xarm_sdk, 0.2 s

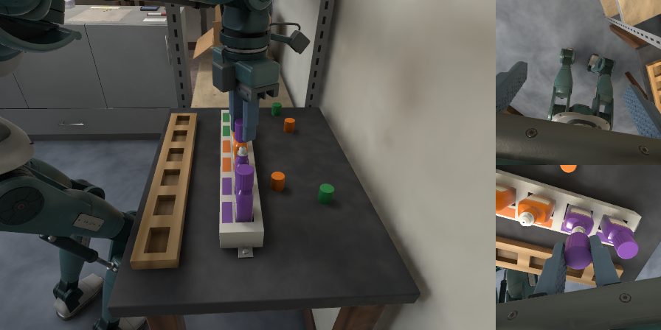R 162 -544 166, 0 0 -100, -39 -92 0, 27. L 398 124 439, 0 0 -100, 0 -100 0, 110. Base. Camera -197 -791 420, 67 44 -60, 56 -83 3
right.set_servo_cartesian([162.3, -544.2, 166.1, -179.9, 0.1, -22.9])
right.set_gripper_position(205)
left.set_servo_cartesian([398.0, 123.7, 439.2, 180.0, 0.0, 0.1])
left.set_gripper_position(850)
base.move(0.0, 0.0, 0.0)

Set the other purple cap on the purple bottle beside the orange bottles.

right.set_servo_cartesian([161.9, -544.5, 154.6, -179.9, 0.1, -23.0])
right.set_gripper_position(141)
left.set_servo_cartesian([397.8, 123.8, 439.2, 180.0, 0.0, 0.1])
